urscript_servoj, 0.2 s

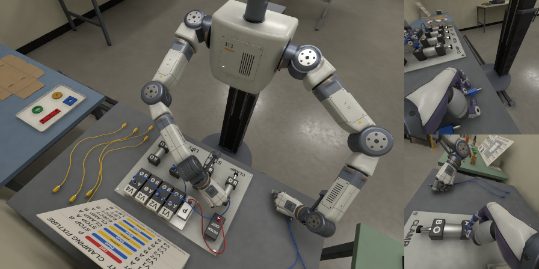R joints 65 3 -84 62 94 -49 -14, 519 167 66, -31 13 -94, 37 93 0, 0, tips 15 36 124, 17 58 126, 7 45 63, -10 42 56, -22 41 51. L joints 53 63 -88 69 126 -82 -88, 359 401 -11, -50 0 -87, 0 100 0, 16, tips 17 -25 106, 17 -69 108, 6 -43 74, -10 -40 66, -21 -39 60. Torso joints 764. Base. Camera 814 210 897, -51 -26 -82, -50 87 3
servoj([1.1357, 0.0522, -1.4698, 1.0832, 1.6471, -0.8596, -0.2514]) # right
rq_move(254) # right
set_thumb([0.015, 0.036, 0.124]) # right
set_index([0.017, 0.058, 0.126]) # right
set_middle([0.007, 0.045, 0.063]) # right
set_ring([-0.010, 0.042, 0.056]) # right
set_little([-0.022, 0.041, 0.051]) # right
servoj([0.9289, 1.1018, -1.5392, 1.2047, 2.1969, -1.4379, -1.5409]) # left
rq_move(211) # left
set_thumb([0.017, -0.025, 0.106]) # left
set_index([0.017, -0.069, 0.108]) # left
set_middle([0.006, -0.043, 0.074]) # left
set_ring([-0.010, -0.040, 0.066]) # left
set_little([-0.021, -0.039, 0.060]) # left
set_torso([0.764])
set_base([0.000, 0.000, 0.0000])

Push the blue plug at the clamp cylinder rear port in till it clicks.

servoj([1.1360, 0.0548, -1.4726, 1.0894, 1.6421, -0.8634, -0.2440]) # right
rq_move(255) # right
set_thumb([0.016, 0.041, 0.120]) # right
set_index([0.017, 0.051, 0.121]) # right
set_middle([0.007, 0.044, 0.067]) # right
set_ring([-0.010, 0.042, 0.059]) # right
set_little([-0.022, 0.041, 0.053]) # right
servoj([0.9268, 1.1006, -1.5397, 1.2041, 2.1980, -1.4380, -1.5424]) # left
rq_move(231) # left
set_thumb([0.017, -0.030, 0.106]) # left
set_index([0.018, -0.064, 0.108]) # left
set_ring([-0.010, -0.040, 0.065]) # left
set_little([-0.021, -0.040, 0.059]) # left
set_base([0.000, 0.000, -0.0004])
